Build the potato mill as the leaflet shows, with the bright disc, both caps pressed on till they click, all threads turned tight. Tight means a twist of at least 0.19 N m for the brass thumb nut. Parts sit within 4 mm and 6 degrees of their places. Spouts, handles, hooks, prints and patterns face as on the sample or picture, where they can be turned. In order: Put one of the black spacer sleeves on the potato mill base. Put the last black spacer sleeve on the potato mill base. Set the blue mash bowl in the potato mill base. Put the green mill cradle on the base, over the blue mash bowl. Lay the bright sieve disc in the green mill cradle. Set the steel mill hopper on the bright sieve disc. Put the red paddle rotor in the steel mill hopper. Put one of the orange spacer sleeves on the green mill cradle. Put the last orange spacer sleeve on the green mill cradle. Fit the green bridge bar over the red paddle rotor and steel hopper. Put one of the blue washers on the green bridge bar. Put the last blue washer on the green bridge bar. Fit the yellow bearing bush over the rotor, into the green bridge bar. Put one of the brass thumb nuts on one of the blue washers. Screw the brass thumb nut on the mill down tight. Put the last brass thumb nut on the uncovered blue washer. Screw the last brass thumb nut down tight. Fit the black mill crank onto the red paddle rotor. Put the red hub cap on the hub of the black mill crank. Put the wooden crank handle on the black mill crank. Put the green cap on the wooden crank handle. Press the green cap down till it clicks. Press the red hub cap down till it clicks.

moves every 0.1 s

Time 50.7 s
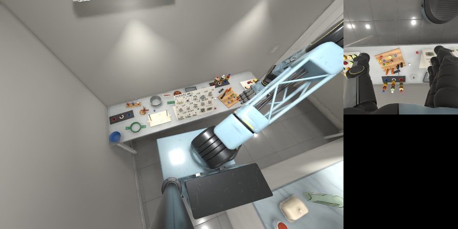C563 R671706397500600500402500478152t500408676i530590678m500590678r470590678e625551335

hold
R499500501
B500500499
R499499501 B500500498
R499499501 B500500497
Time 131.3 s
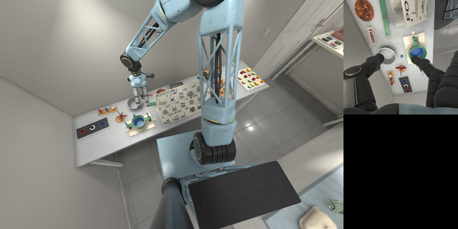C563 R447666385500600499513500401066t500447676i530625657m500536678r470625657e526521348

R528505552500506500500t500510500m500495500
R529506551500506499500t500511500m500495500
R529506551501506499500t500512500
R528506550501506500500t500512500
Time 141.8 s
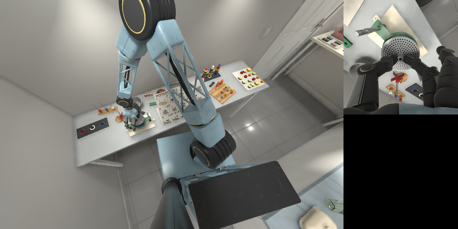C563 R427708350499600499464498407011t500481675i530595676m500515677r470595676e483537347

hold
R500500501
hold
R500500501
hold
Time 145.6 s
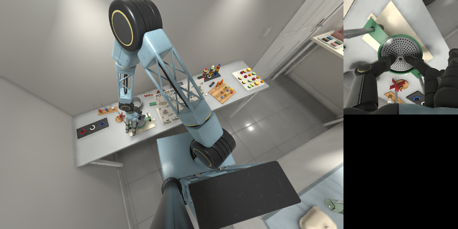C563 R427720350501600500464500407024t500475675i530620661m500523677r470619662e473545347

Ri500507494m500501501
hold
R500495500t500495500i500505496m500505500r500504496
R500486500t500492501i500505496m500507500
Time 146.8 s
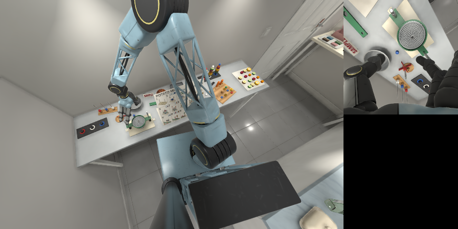C563 R421694365501600500464500407082t500446676i530625657m500552678r470619662e491533349

R484525547t500487500m500512500r500503497
R484531546t500487500m500512500
R485534545t500487500m500512500r500503497
R485534544501500501500t500487500m500512500r500503497
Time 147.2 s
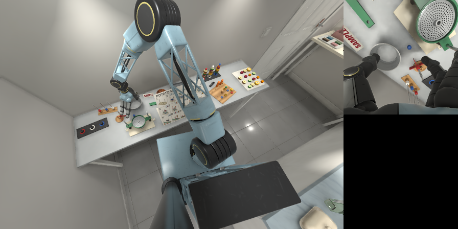C563 R415707384501600499464500407111t500432676i530625657m500567679r470617663e487548361

R486534543t500487500m500512500r500503497
R486533541t500487500m500512500
R488529536t500488499m500511499r500505496
R490522527t500490500m500511500r500506495
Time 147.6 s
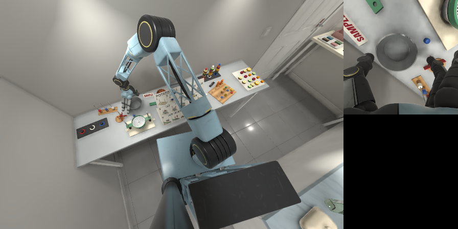C563 R410719399501600499464500407139t500418676i530625657m500581678r470617664e484564371

R494513517t500489500m500511500
Rt500492500m500508500r500505496
Rt500494500r500505496
Rr500505496
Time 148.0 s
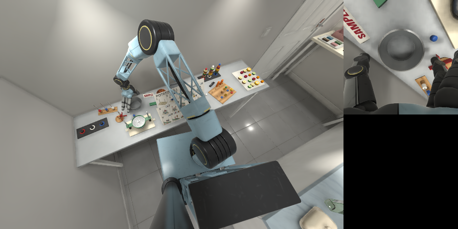C563 R409721402501600500464500407152t500408676i530625657m500591678r470622660e483569373

R500500500500500501500r500504497
hold
hold
hold
Ri500495504r500496503
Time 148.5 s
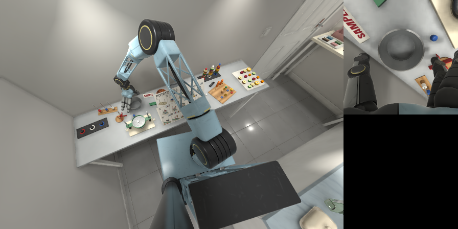C563 R408721402500600500464500407152t500407676i530625657m500591678r470624658e483568373

Ri500485512r500486511
Ri500474518r500479515
Ri500471517r500475514
Ri500478511r500482508
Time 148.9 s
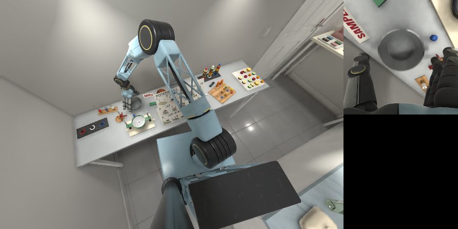C563 R408721402500600500464500407152t500407676i530607670m500591678r470605672e483568373

hold
Ri500496502
hold
R500502500
R501510500
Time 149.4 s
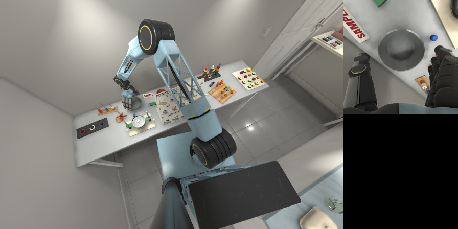C563 R408721402500600500464500407152t500407676i530591678m500591678r470591678e483569373

R501519499
R500524499
R499522500
R500514500
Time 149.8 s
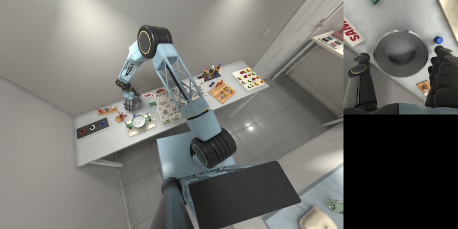C563 R408730402500600500464500407152t500407676i530591678m500591678r470591678e480574374

hold
hold
hold
hold
Rt500503500i500496500m500496500r500495501
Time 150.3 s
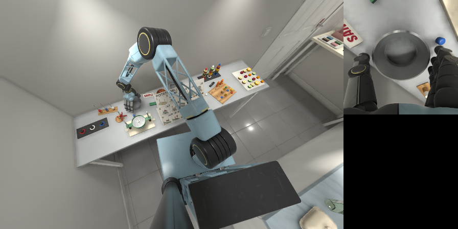C563 R409731402500600500464500407152t500407676i530591678m500591678r470591678e480575375

Rt500507500i500493500m500493500r500492501
Rt500510499i500490499m500490499r500489500
Rt500510499i500490500m500490500r500489500
Rt500509499i500490499m500490499r500490499
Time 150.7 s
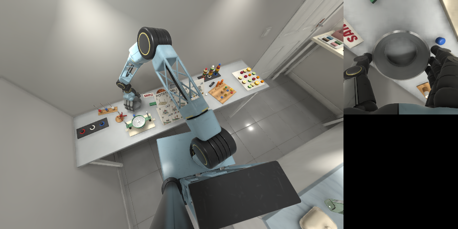C563 R409731402500600500464500407139t500417676i530580678m500580678r470579678e480575374

Rt500508500i500495500m500495500r500496500
Rt500499500i500496500m500501500r500496500
Rt500498501i500500501m500498501r500501500
Rt500502502i500498501m500493502r500497501
Rt500510503i500496501m500491502r500495501
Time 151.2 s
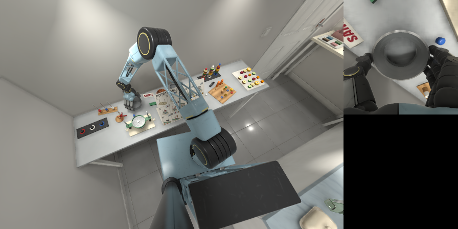C563 R409731402500600500464500407135t500418676i530574679m500577678r470574678e480575374

R501495499t500511503i500495501m500493501
R501487498t500513502i500494500m500491501r500494500
R503475494i500495500m500489501
R505464487
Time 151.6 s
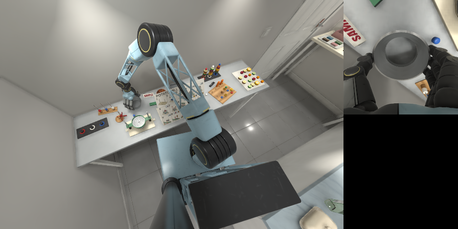C563 R409725401500600500464500407132t500421677i530570679m500577678r470569679e481571373

R508458477
R511458467m500489502
R514463460
R516468456
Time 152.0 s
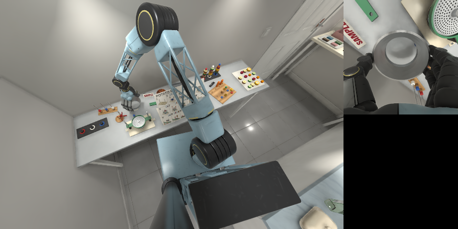C563 R414709387499600501464500407132t500421677i530570679m500576677r470569679e486554366

R516472454
R517475452
R518478450
R518481449
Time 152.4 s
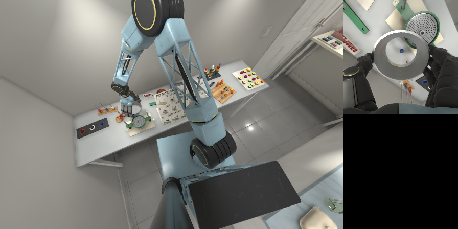C563 R421700368499600501463500407132t500421677i530570679m500576677r470569679e489539354

R517487451
R516495455
R513505466
R507513479
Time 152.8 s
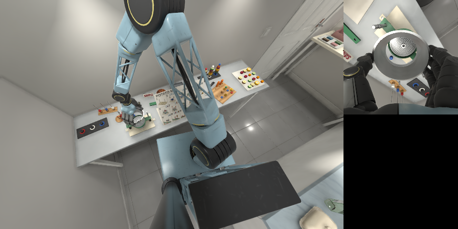C563 R426699352499600501464500407132t500421677i530570679m500576677r470569679e488531345

R503514491t500510502
R501508497
hold
hold
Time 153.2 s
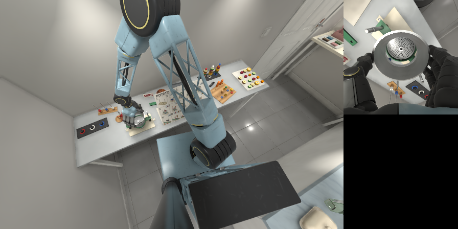C563 R427702350500600500464500407132t500421677i530570679m500576677r470569679e486533344

hold
R500507500
R500513499500500499500
R500518499
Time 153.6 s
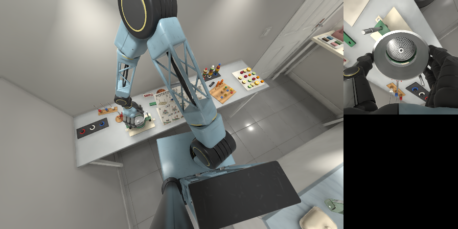C563 R427705350500600500464500407132t500421677i530570679m500576677r470569679e483535345

R499517500
R501514500
R501510500
R500508500
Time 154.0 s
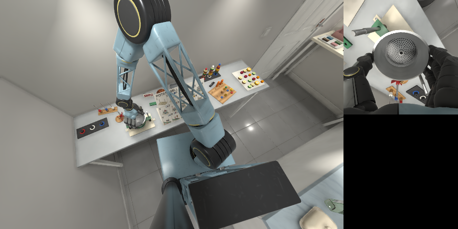C563 R427711350501600500464500407132t500421677i530570679m500576677r470569679e479539346

R500508500
R501505500
hold
hold
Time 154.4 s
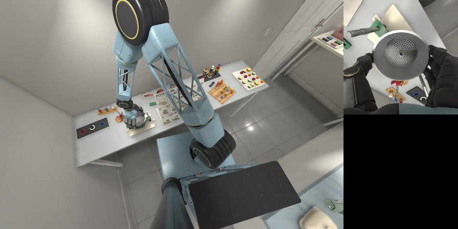C563 R427712350501600500464500407132t500421677i530570679m500576677r470569679e478540346

hold
Rt500508502i500498501r500498501
Rt500505502i500503500m500493503r500507500
Rt500499502i500526495m500501503r500518498
R500501500500500500500t500492501i500538489m500509502r500539489
Rt500490500i500546481m500507501r500543483
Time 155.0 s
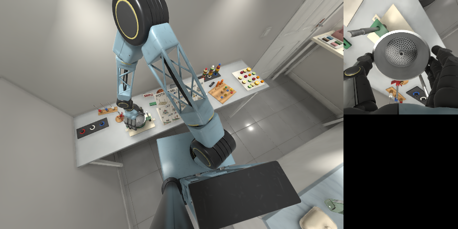C563 R427712350501600500464500407139t500418678i530591676m500580679r470587677e478540346

Ri500529485m500510499r500535483
R500500499i500516490r500521486
Rt500496499i500508493
hold
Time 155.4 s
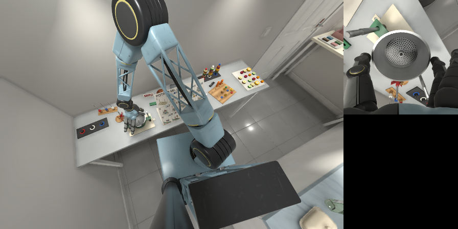C563 R427713350501600500464500407152t500410677i530621660m500590678r470622660e477540346

R500498500t500500499m500498500
R500491500t500505499m500495500
R499480501t500508500m500492500
R497467502t500509499m500490499
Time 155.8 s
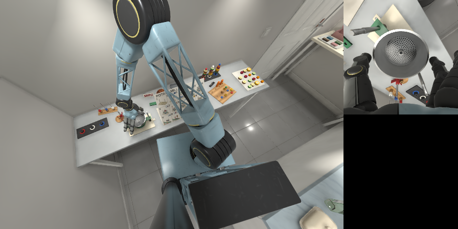C563 R427711350501600500464500407151t500412677i530624657m500587679r470620661e480538345

R492457504t500510499m500490499
R483455508t500509499m500490499
R473460512t500508500m500490500
R462473517t500506500m500489500
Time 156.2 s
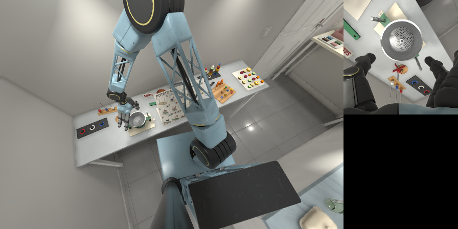C563 R420692353500600501464501407125t500424676i530624657m500572678r470620661e488531344

R455487520t500506500m500489500
R451501521t500507500m500488500
R450510521t500508499m500488500
R451517520500500501500t500508500m500488501
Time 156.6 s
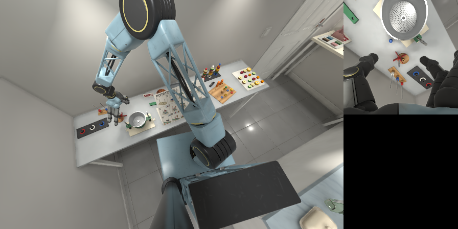C563 R402690361501600500464500407104t500431676i530624657m500559678r470620661e482539349

R453521520t500508500m500488500
R458526519t500508500m500488500
R464530516t500509500m500488500
R476529510t500510500m500488500
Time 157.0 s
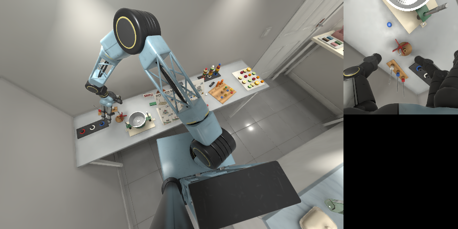C563 R385700368501600499463500407082t500440676i530624657m500545678r470620661e470555354

R488524505t500510500m500488500
R497513502t500510500m500488500
R500505501t500510500m500490500
Rt500510500m500495500
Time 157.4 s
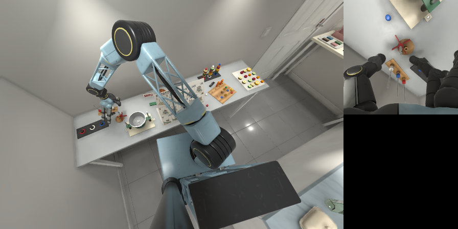C563 R381707370501600500464500407060t500449676i530624657m500532678r470620661e466561355

Rt500511500m500496500
Rt500512500m500498500
Rt500512500
Rt500504500m500499500
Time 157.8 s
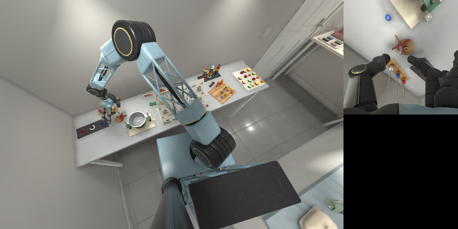C563 R381707370500600500464500407042t500463676i530624657m500527678r470620661e466560355

Rt500503499i500500501m500494498r500503497
Rt500502500m500500499r500504496
Rt500505500m500501500
Rt500505500i500499500
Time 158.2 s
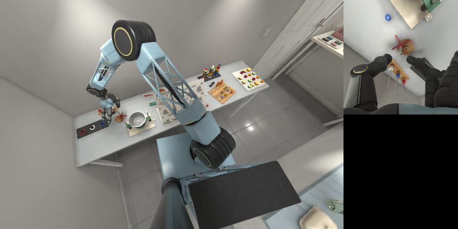C563 R381707370500600500464500407036t500466676i530625657m500525677r470620661e466560355

R500507500t500502499m500498500
R500515499t500505499i500498502m500491498r500502498
R501527499t500501500i500503497m500500501r500505495
R500535499m500503501r500505496
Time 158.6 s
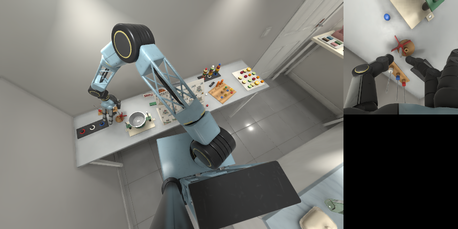C563 R381711370500600500464500407029t500470675i530620661m500522677r470619662e464564356

R500539499r500505496
R500538499i500505496r500505496
R501531500i500503497r500504496
R501522500i500504496r500502498
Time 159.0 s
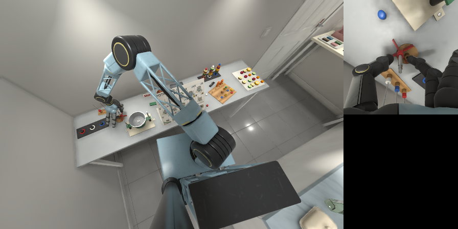C563 R381727369501600500463500407034t500470676i530623658m500527678r470623659e459574357

R501512500t500501500i500501499r500502498
Rr500504496
hold
hold
Rt500503500m500497500r500503498
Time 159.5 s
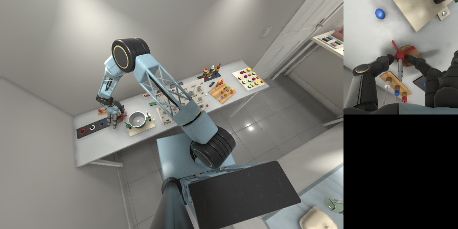C563 R381730369500600500464500407033t500471676i530625657m500527678r470622659e458576357

Rt500506500m500493500
Rt500509500m500490500
Rt500511500m500489500
Rt500502500m500497499
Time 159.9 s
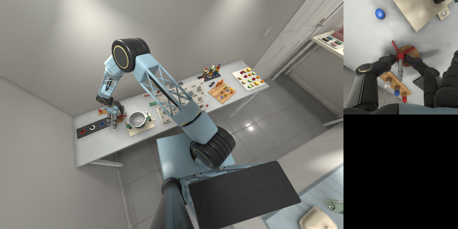C563 R381730369500600500464500407020t500477676i530625657m500520678r470624657e458576357

Rt500505498i500496503m500492497r500496503
Rt500508497i500493506m500486494r500493506
Rt500511496i500493506m500483493r500493506
R500496500i500492506r500492506
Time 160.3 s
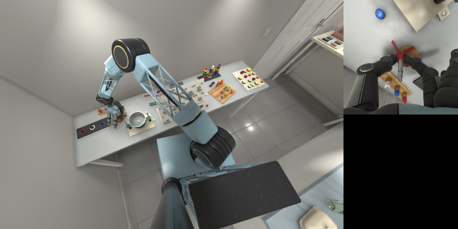C563 R381730369500600500464500407013t500480675i530619662m500516677r470619662e458576357

R500487500t500511496i500492506m500484494r500492506
R501473500500499500500i500492506r500492506
R501459500500497500500i500492505r500492505
R504448499500496500500i500492505r500492505
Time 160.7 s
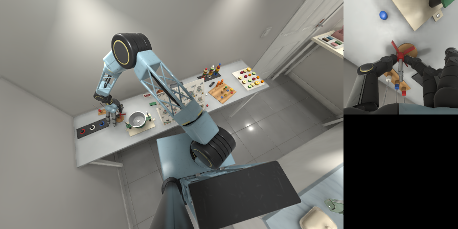C563 R382724369500600500464500407013t500480675i530611668m500516677r470611667e461569357

R509443497500495500500i500492505r500492505
R517443493500495500500i500492505r500492505
R525447488499495500500i500493504r500492504
R536457485499495499500
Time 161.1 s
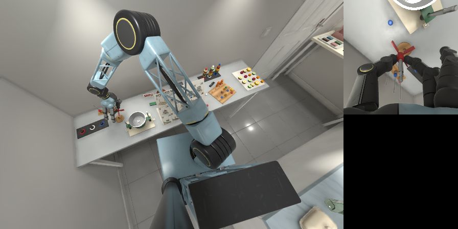C563 R387699367499600500472500404013t500480675i530601674m500516678r470600674e472552353

R546471481499495499500
R552486477499495499500r500497501
R555497476499495499500
R555505476500495499500
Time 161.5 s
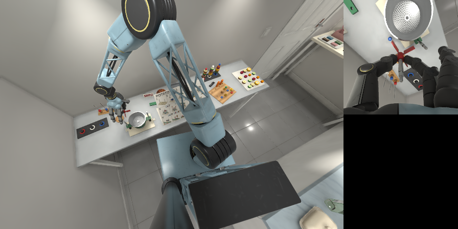C563 R404691359499600500478500402013t500480675i530599675m500516678r470596676e485537349

R554510477500495499500
R546514480499496500500
R532517486499497500500
R518516493
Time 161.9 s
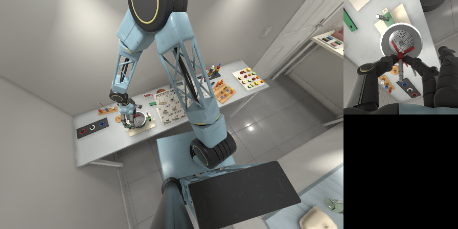C563 R425697350499600500484500401013t500480675i530599675m500516678r470595676e490532346

R507509497500499499500
hold
hold
hold
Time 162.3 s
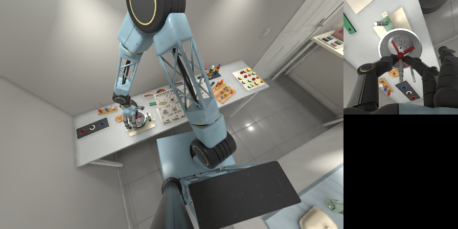C563 R427699350500600500485500401013t500480675i530599675m500516678r470595676e489532346

R500509500499500500500
R501518500498501500500
R501524500
R500524500
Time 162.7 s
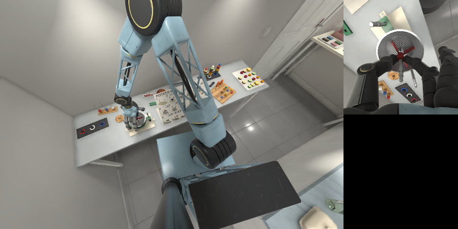C563 R427705350500600498484498401013t500480675i530599675m500516678r470595676e486536349

R501519499
R501514499
R501511500
R500511500
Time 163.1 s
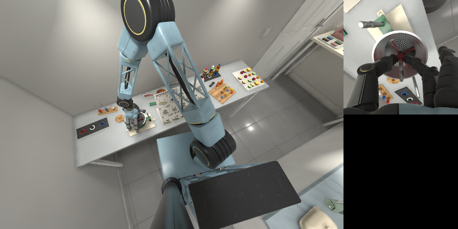C563 R427711349500600498484498401013t500480675i530599675m500516678r470595676e482540350

R500507500
hold
hold
hold
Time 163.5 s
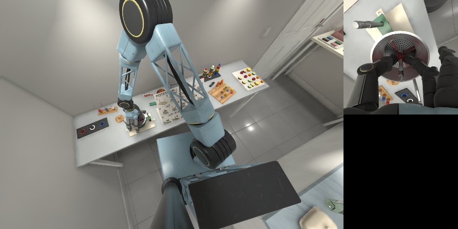C563 R427713350500600498484498401013t500480675i530599675m500516678r470595676e481542350

hold
Rt500505498m500492497
Rt500499500m500499500
Rm500501500
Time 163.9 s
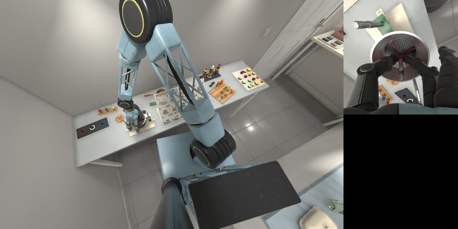C563 R427713349500600498484498401014t500480675i530599675m500517678r470595676e481542350

Rt500499500
Rt500499500m500501500
Rt500499500
Rt500496500m500503500
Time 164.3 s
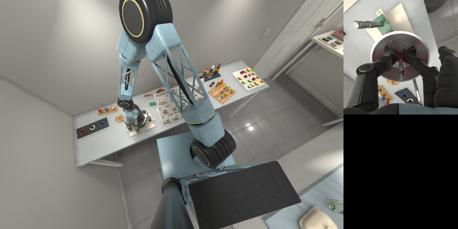C563 R427713349500600498484498401017t500478675i530599675m500519678r470595676e481542350

hold
Ri500503498m500503500r500504498
Rt500499500i500514491m500503500r500515492
Ri500516490r500520488
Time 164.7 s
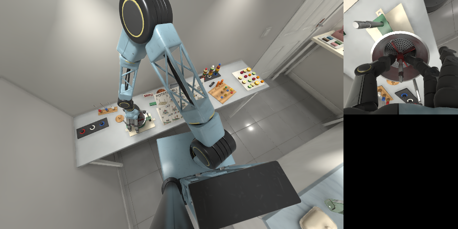C563 R427713349500600498484498401024t500475676i530602673m500522678r470599674e481542350

Ri500516489r500519488
Ri500513490r500516489
Ri500511492r500511492
hold
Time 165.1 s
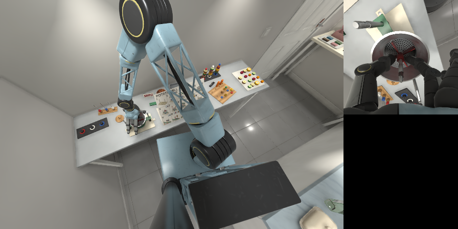C563 R427713349500600498484498401025t500475676i530618662m500523678r470620661e481542350

R500498500t500498500i500504497m500502500r500502498
R500489500t500494500i500501499m500506500r500502498
R500478500500501500500
R500462500500504500500
